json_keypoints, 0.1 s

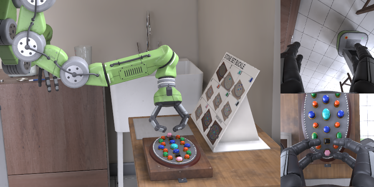R 409 -449 64, -18 -38 -91, -91 42 0, 24, tips 18 -20 131, 18 20 130, -18 20 130, -18 -20 130. L 277 426 87, 0 0 -100, 0 -100 0, 126, tips 18 74 147, 18 -74 147, -18 -74 147, -18 74 147. Base. Camera -367 -1688 541, 46 86 -23, 87 -48 -4
{"right": {"points": [430.3, -403.2, 172.6, 428.8, -457.9, 63.5, 388.9, -439.2, 63.6], "thumb": [18.4, -20.2, 130.6], "index": [18.4, 19.9, 130.5], "middle": [-18.4, 19.8, 130.1], "ring": [-18.4, -19.5, 130.2]}, "left": {"points": [277.6, 426.2, 206.6, 277.3, 353.3, 86.6, 277.4, 499.4, 86.7], "thumb": [18.4, 74.0, 146.6], "index": [18.4, -74.1, 146.5], "middle": [-18.4, -74.1, 146.5], "ring": [-18.4, 74.1, 146.5]}, "base": [0.0, 0.0, 0.000]}

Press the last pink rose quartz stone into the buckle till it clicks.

{"right": {"points": [430.6, -405.4, 172.0, 424.8, -458.0, 62.9, 393.5, -443.4, 63.0], "thumb": [18.4, -14.2, 130.6], "index": [18.4, 14.9, 130.5], "middle": [-18.4, 15.9, 130.1], "ring": [-18.4, -15.5, 130.2]}, "left": {"points": [277.5, 426.4, 206.6, 277.2, 353.4, 86.6, 277.3, 499.5, 86.7]}, "base": [0.0, 0.1, 0.000]}
